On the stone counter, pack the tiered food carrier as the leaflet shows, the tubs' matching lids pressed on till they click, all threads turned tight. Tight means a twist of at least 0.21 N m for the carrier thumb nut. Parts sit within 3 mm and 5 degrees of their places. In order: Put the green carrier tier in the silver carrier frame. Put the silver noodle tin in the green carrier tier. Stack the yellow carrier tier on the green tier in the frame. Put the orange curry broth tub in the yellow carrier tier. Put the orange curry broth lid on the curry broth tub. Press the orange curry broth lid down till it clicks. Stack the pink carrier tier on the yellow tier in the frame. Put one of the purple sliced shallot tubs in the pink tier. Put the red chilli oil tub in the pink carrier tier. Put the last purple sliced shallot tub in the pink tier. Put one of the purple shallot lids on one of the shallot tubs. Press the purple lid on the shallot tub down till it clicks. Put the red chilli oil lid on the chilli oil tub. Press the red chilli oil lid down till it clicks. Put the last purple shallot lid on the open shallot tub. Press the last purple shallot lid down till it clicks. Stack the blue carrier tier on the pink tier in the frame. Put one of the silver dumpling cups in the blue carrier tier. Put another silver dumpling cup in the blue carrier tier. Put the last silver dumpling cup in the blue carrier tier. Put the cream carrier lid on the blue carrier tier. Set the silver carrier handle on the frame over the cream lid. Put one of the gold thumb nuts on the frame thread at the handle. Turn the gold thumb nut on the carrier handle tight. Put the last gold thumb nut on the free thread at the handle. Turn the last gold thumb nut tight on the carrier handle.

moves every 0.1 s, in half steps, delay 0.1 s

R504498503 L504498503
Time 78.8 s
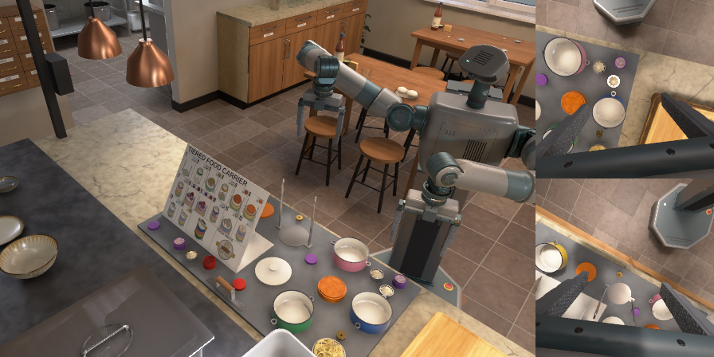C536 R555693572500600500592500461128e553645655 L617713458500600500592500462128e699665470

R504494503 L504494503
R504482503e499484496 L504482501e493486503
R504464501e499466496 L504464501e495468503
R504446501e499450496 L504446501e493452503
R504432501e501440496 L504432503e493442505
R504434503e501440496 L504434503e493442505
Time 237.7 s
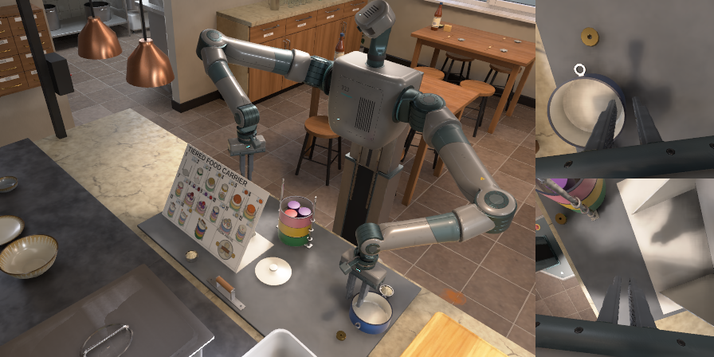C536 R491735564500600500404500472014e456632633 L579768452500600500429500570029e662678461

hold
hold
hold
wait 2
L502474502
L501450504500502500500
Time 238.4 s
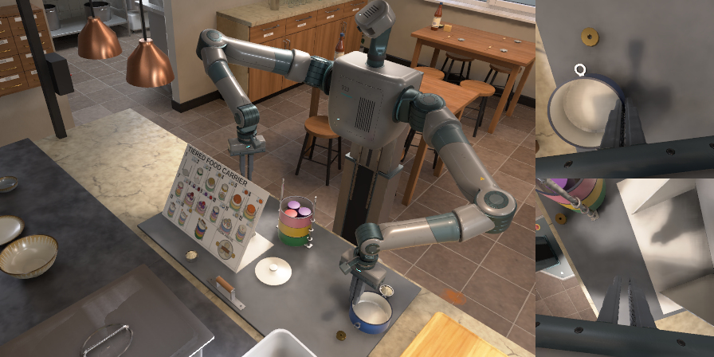C536 R491735564500600500404500472014e456632633 L579768452500600500429500570003e661678461

L504428517500516500500
L503422535498532500500
L485416556498554500500
L460412575500570498500e455464489
L434412587500582498500e425466487
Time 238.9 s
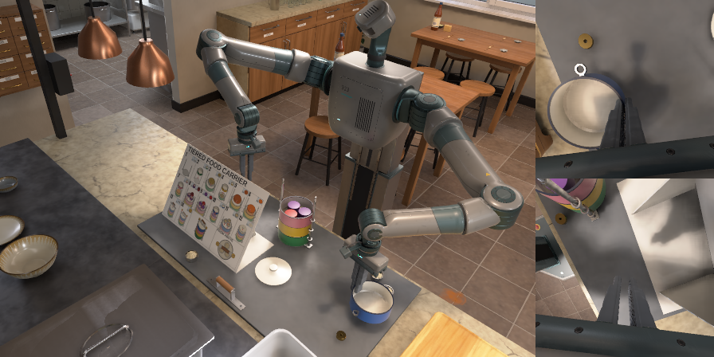C536 R491735564500600500404500472014e456632633 L579756456499600500440500580003e664673460

L419418593500586498500e409464486
L415422596500586500500
L415424596500586500500
L416426601500586500500
L416430601500586500500
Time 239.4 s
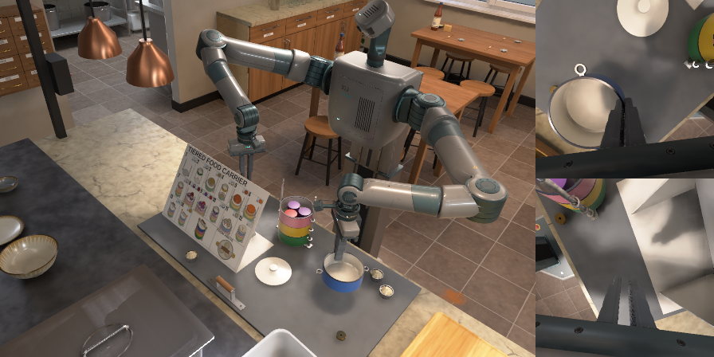C536 R491735564500600500404500472014e456632633 L564740475500600500495500600003e647666458

L419432605500586500500
L421434609500584500500
L428436613500578500500e382466519
Re501502496 L436440616500566500500e387464525
L451448612500544500500e399464527
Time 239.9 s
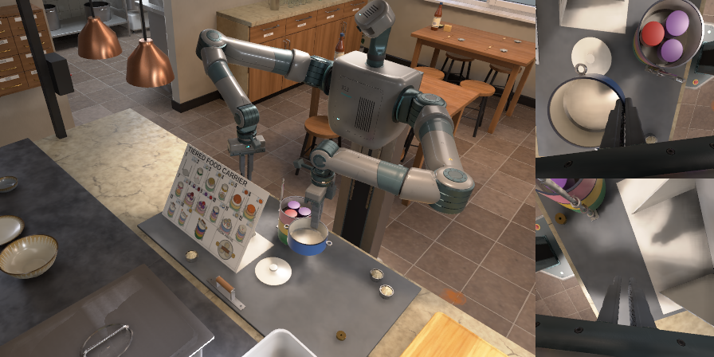C536 R491735564500600500404500472014e456632633 L547726496500600500553500585003e624660460

L464454608
L477462602502508500500
L487466597
L502474593
L514478593
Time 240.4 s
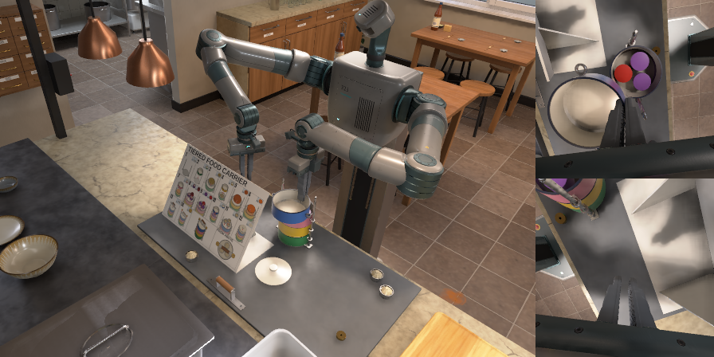C536 R491735564500600500404500472014e456632633 L539717518501600500569499573003e605654466

L531486592
L543490589
L545494576
L540498557
L527498534500500500500
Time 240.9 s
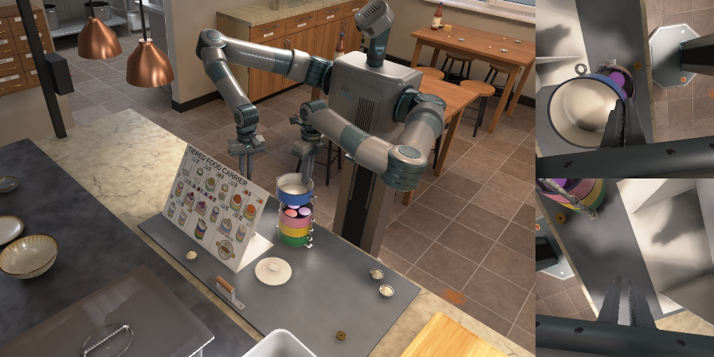C536 R491735564500600500404500472014e456632633 L544714536500600500569500573003e596651470

hold
L507498505
hold
hold
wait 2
L504498499
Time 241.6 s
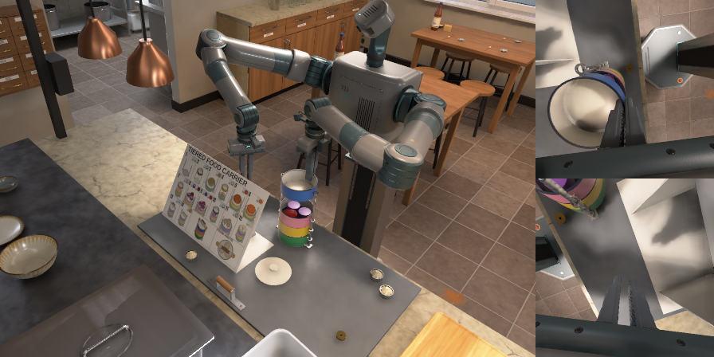C536 R491735564500600500404500472014e456632633 L547715541501600500569499573003e594651471

L506498499
hold
L504498501
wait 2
L502510500498500502500
L502524500
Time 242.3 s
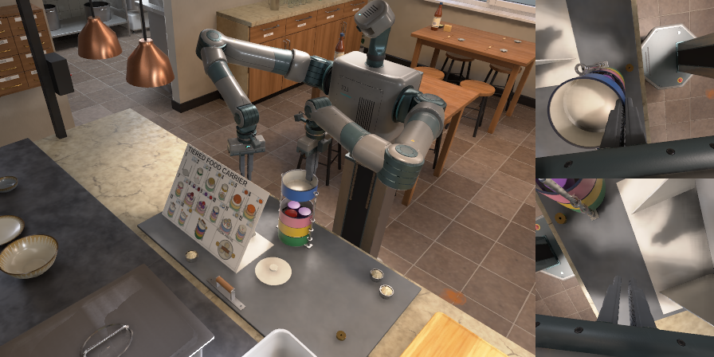C536 R491735564500600500404500472014e456632633 L547715540501600500569499573003e595651470

L502536500
L502538500
L502536498
L502528500
L502518500
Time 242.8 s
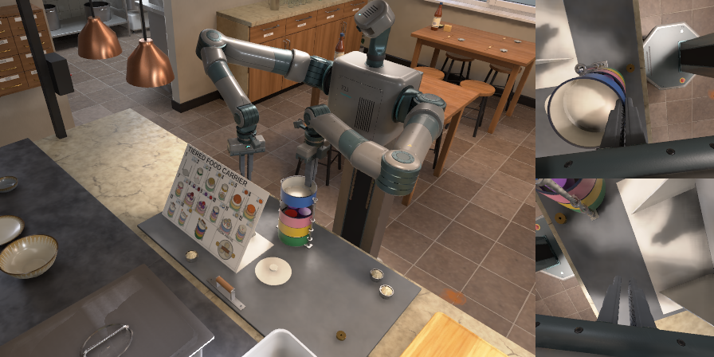C536 R491735564500600500404500472014e456632633 L547722540500600500569500573003e594656470

hold
hold
hold
hold
L504514501
L502530500
